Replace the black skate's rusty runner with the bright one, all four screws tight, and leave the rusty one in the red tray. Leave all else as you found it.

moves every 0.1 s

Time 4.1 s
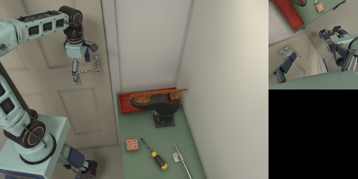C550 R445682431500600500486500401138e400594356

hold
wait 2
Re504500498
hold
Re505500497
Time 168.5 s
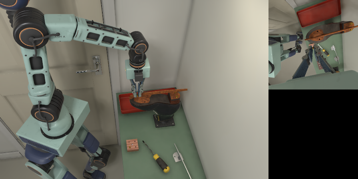C550 R505699413501600500599499513008e428595388

R480506456
R484519464
R488532474
R493543484
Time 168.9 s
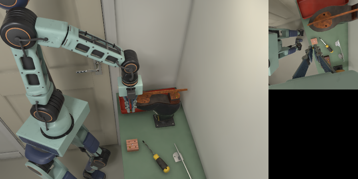C550 R498710399501600500599499513008e422594387

R497547491
R498550494
R498550494
R497549494
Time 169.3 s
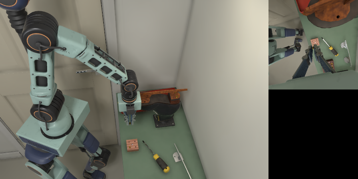C550 R497732396500600500599500513008e435597385

R497549494
R498548495
R498548494
R498547495
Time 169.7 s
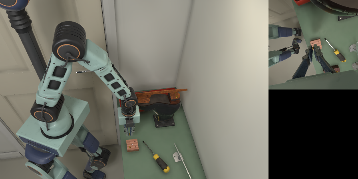C550 R496754393500600500599500513008e455604383

R498544496
R499534497
R500522499
R499511500
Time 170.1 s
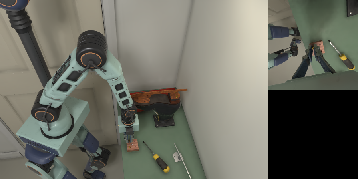C550 R495768392500600500599500513008e469613385

hold
hold
hold
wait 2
R500501500
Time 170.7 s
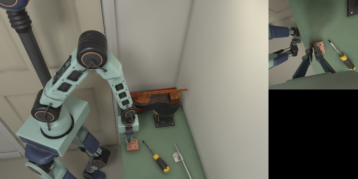C550 R495768392500600500599500513008e470613386

R500502500
R500503500
R500504500
R500504500
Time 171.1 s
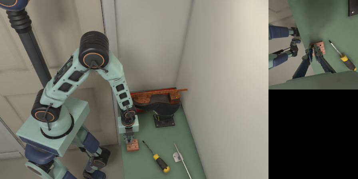C550 R495769392500600500599500513008e471614386

R500503500
hold
hold
R500500500500500500510
hold
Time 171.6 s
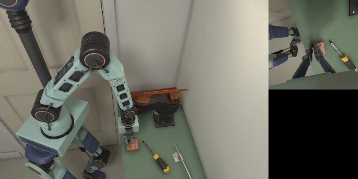C550 R495770392500600500599500513009e471614386

hold
hold
hold
hold
R500490500
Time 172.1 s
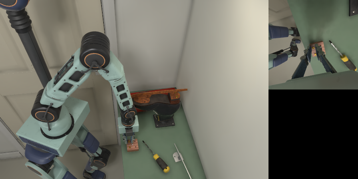C550 R495770392500600500599500513019e472614386

R501479500
R502465501
R505456503
R507452505e458478497
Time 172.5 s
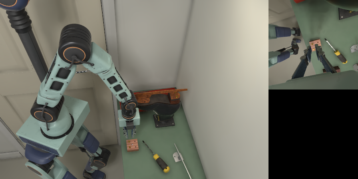C550 R497753393501600500599499513019e459606383

R509450506
R510450506
R511449506
R510450506
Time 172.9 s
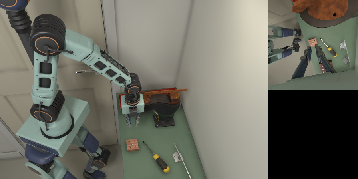C550 R502730396501600500599499513019e441598384

R511450506
R511449506
R511451507
R517454510
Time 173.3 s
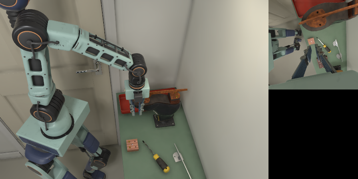C550 R507708398501600500599499513019e429596386

R526460514
R536477518
R544492522
R547499524
